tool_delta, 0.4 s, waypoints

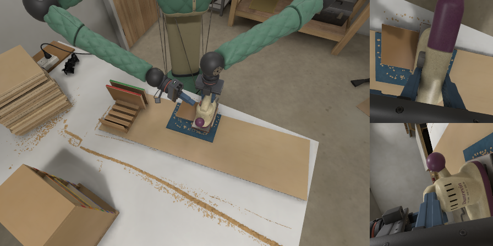R 12 696 501, 81 22 -54, -18 98 13, 0. L 86 709 531, 1 100 -1, 93 -1 -36, 34. Base. Camera 1669, -3 87 49, 100 3 0

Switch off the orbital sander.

R502502491500500500501 L502489505501501500490 B500500500
